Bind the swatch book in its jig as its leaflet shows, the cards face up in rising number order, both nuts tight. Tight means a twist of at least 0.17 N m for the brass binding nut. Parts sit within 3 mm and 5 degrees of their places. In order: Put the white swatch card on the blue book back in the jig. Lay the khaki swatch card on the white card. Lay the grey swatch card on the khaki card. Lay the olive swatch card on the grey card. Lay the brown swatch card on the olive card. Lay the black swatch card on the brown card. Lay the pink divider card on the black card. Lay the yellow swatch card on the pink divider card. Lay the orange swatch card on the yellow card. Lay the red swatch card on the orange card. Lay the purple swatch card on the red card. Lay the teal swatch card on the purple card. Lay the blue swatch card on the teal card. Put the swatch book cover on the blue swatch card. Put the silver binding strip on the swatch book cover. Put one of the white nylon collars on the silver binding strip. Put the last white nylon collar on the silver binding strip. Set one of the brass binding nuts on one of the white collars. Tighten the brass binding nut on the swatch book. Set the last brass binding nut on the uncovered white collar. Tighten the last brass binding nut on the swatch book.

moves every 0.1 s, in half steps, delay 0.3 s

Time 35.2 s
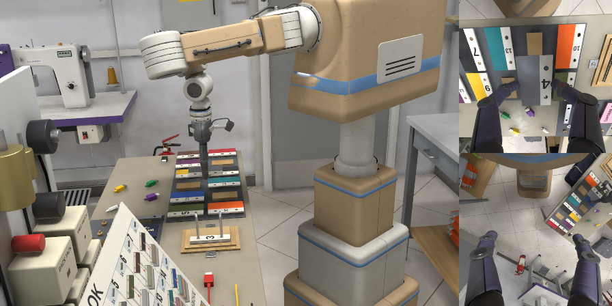C522 R540522623500600500421500439126t500426646i500574647e597480634 L474629546500600500505500400050t500533646i500467646e466540498

L502498413
L568468435
L606452452
L610450459
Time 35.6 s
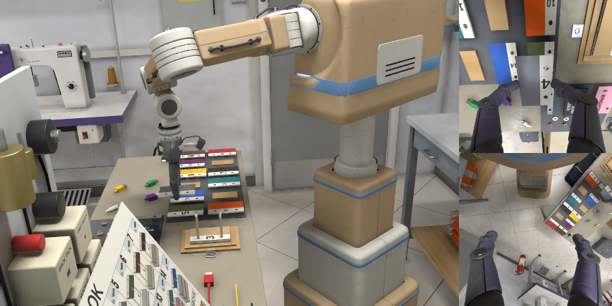C522 R539522623500600500421500439126t500426646i500574647e597481634 L457636528501600500504500400050t500533646i500467646e475538485

L588458437e593458448
L559470410e612456451
L526488402e605472462
L504504412e575492477
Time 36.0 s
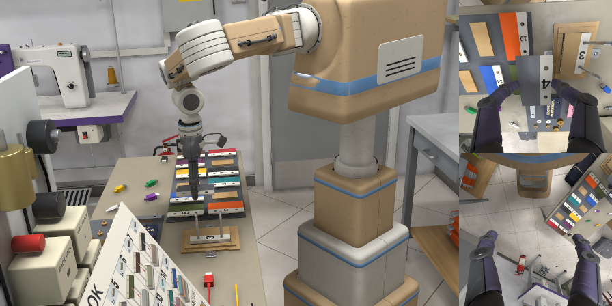C522 R540522623500600500421500439126t500426646i500574647e597481634 L475627516499600500504500400050t500533646i500467646e491533472

L496516445
L497518474
L500510493
L503502498
